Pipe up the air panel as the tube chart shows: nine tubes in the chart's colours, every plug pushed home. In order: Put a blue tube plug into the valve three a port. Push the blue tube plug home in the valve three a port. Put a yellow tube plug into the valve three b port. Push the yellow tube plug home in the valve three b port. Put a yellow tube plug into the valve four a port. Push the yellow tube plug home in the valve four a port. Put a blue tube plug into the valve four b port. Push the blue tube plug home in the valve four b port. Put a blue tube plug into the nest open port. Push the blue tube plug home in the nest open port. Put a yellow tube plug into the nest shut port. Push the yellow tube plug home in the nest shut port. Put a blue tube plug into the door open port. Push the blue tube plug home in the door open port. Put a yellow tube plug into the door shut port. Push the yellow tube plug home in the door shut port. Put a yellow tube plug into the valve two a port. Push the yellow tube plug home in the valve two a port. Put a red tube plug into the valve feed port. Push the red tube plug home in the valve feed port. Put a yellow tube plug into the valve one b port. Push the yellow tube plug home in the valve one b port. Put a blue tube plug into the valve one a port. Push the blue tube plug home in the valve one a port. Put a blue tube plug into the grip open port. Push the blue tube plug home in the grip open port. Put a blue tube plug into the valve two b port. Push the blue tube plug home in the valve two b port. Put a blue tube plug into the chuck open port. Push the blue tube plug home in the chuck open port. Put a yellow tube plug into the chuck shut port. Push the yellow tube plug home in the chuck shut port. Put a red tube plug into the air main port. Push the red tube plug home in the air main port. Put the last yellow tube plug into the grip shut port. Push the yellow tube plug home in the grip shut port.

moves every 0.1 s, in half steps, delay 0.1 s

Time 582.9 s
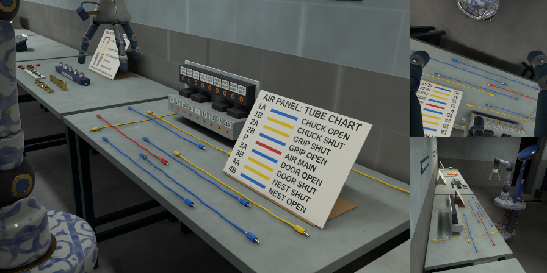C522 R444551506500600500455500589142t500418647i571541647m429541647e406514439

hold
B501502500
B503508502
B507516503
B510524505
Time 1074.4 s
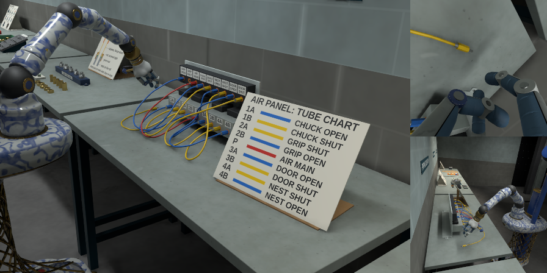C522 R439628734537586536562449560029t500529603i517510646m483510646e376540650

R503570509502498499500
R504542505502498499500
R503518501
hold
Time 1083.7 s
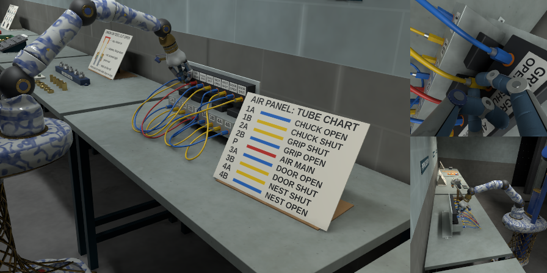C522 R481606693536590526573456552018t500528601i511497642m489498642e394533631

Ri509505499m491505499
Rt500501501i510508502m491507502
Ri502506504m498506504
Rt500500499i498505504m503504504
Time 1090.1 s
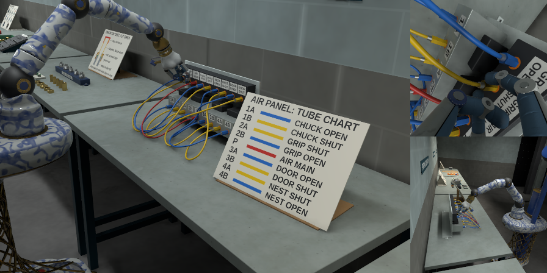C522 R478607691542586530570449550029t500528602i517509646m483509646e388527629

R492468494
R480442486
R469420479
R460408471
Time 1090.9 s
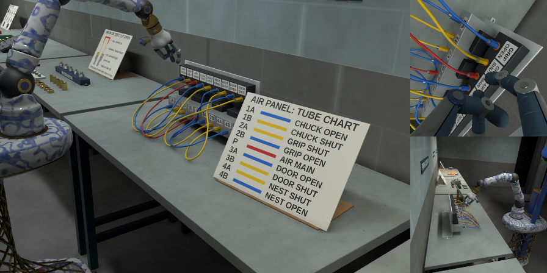C522 R467583684542585530569448550028t500528603i517509646m483510646e376515619

hold
hold
hold
R490492495t500488521i499500501m502499500
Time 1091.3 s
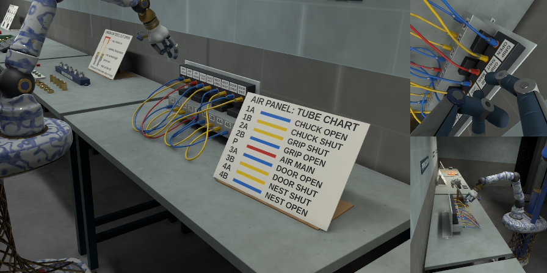C522 R466580682542586530569448550028t500528603i517509646m483510646e374514617

R481484488t500451543i503503500m497502500
R472476480t500449538i508505500m492505500
R466470476t500456521i513508500m487508500
R461466473t500472505i516509500m484509500
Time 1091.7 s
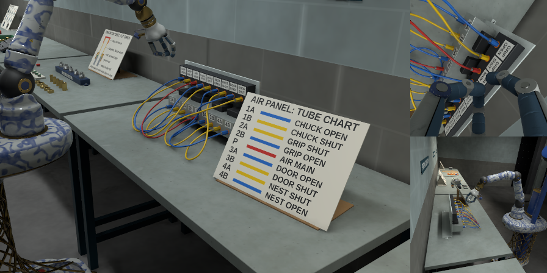C522 R462577680542586530569448550019t500491641i519511646m481511646e371512614

R461464473501500502500t500478501i517509500m483510500
R464468476t500479500i517509500m483510500
R469474479t500479500i516510500m483510500
R478482484t500483501i514508500m486508500
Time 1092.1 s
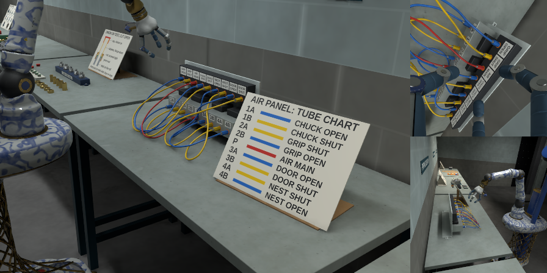C522 R454570674542586530570448550076t500454646i540523647m460523647e363507605

R486488490
Rt500495500
Ri502501500
hold
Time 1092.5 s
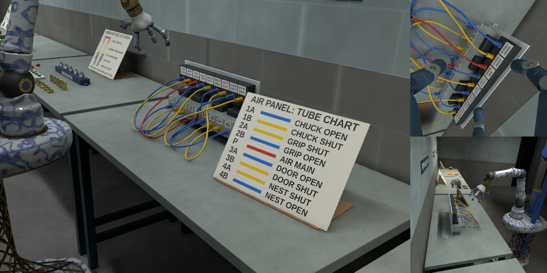C522 R451568672542586530570449550102t500441647i551529647m449530647e361506604

hold
hold
hold
hold
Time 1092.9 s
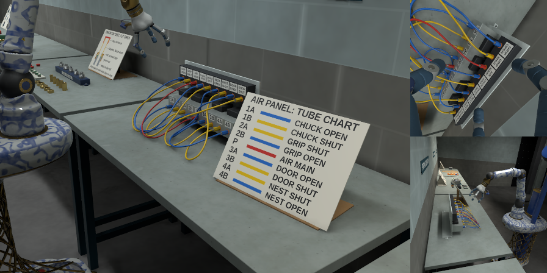C522 R451568672542586530570449550103t500440646i552530647m449530647e362506604

hold
hold
hold
hold
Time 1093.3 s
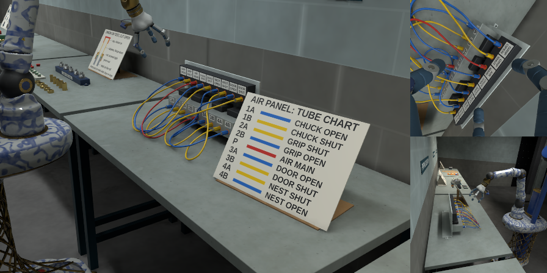C522 R451568672542586530570449550103t500440646i552530647m449530647e362506604

done
